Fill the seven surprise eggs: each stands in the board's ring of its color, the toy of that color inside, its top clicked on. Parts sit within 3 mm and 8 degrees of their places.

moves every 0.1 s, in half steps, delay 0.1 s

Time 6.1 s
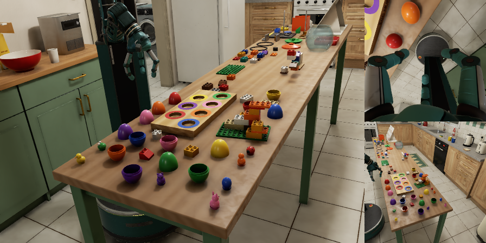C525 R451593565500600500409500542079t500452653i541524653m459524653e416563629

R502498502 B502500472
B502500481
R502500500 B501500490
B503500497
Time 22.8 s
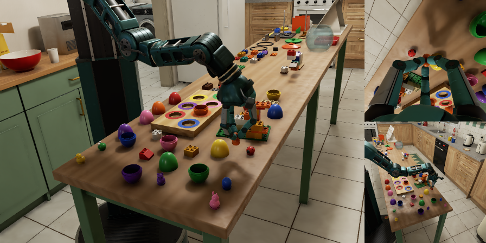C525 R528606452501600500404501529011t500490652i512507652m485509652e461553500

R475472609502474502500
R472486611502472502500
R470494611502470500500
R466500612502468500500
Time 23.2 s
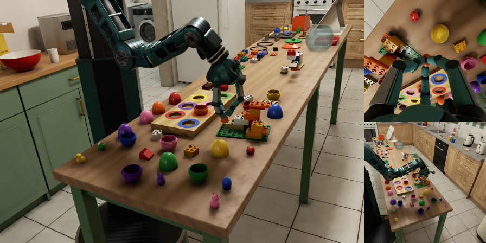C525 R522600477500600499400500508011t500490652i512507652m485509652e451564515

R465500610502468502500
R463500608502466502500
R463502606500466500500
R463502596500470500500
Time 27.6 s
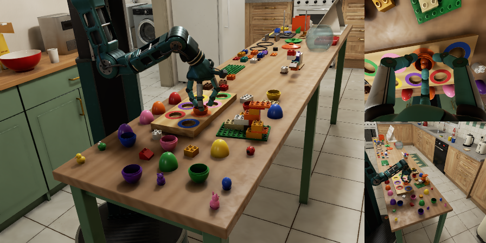C525 R509610515500600500406500466038t500473653i524514652m477513652e433573531

R502502498
R504500497
R506500497
R506500497
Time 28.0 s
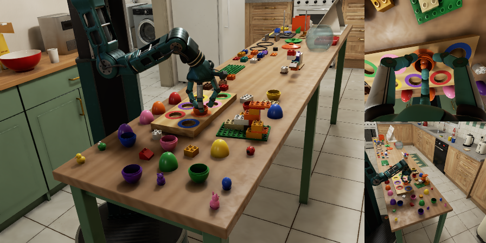C525 R509611514500600500406500466038t500473653i524514652m477513652e434572531

R504500497
hold
R500494500
R500488500
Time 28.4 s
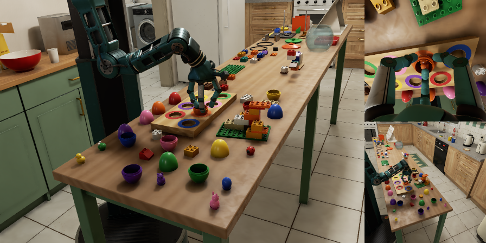C525 R510611514500600500406500466038t500473653i524514652m477513652e434572531

R500484500
R500484500
R500482500498500502500
R500480500
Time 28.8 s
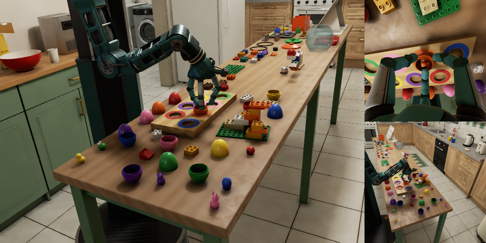C525 R510608514500600500406500466038t500473653i524514652m477513652e435572530

R500486500
hold
hold
R517492506502492500500t500498500i502501500m498501500
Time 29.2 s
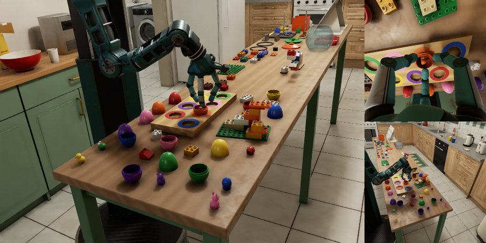C525 R510606514500600500406499466038t500473653i524514652m477513652e436572530

R538486511502482500500t500492500i507504500m493504500
R557482516500470500500t500487500i511506500m488507500
R565484517500464500500t500483500i514508500m485509500
R565490519500462500500t500487500i512507500m488507500
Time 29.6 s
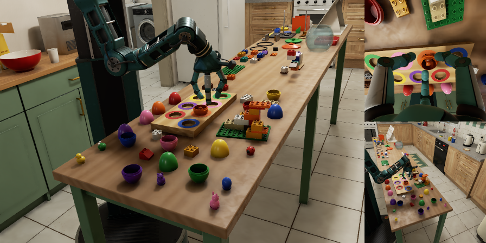C525 R517603516500600500411500455052t500465653i529517652m471517652e443570528

R561498517500462498500
R559504518500460498500
R559506516502460500500m498501500
R561508517502460500500
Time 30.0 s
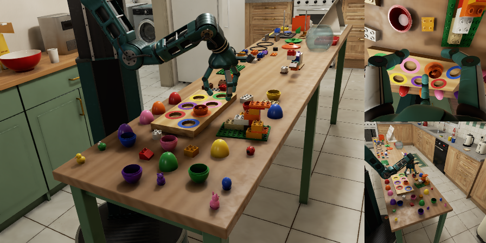C525 R531603520500600500429500429078t500453653i541524652m460523652e460562525

R563510517500462500500
R565514519500462498500
R565514519500464498500
R555512516502472500500
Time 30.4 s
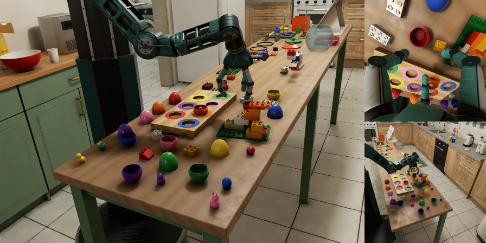C525 R545605524500600500452500413079t500453653i541524652m459524652e474552524

R544510512502482500500
R523506507
R507502503500498498500
hold
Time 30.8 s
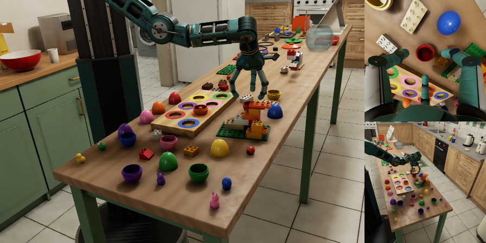C525 R552607526499600500462500408079t500453653i541524652m459524652e481545523

hold
hold
hold
R500520500t500505500i496498500m504498500
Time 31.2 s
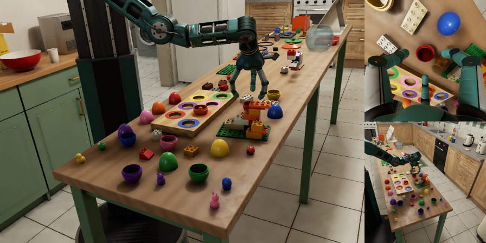C525 R552607526500600500462500408079t500453653i541524652m459524652e481545523

R500538500
R500546500t500505500i496498500m504498500
R500542500t500505500i496498500m504498500
R500532500t500505500i496498500m504498500
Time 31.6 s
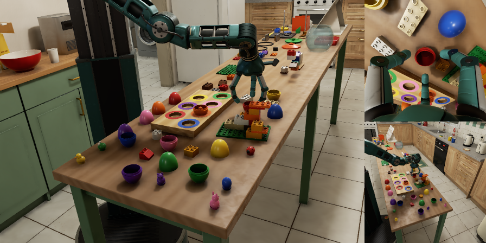C525 R552613526500600500462500408071t500457653i538522652m462522652e482544523

R500520500t500505500i496498500m504498500
R500510500t500506500i496498500m504498500
Rt500506500i496498500m504498500
Rt500506500i496498500m504498500
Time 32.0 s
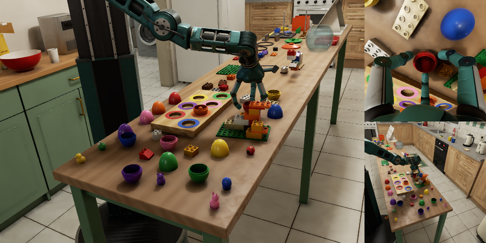C525 R552618526500600500462500408059t500465653i533519652m467519652e483542523

Rt500506500i496498500m504498500
Rt500506500i496498500m504498500
Rt500506500i496498500m504498500
Rt500502499i498499499m502499499
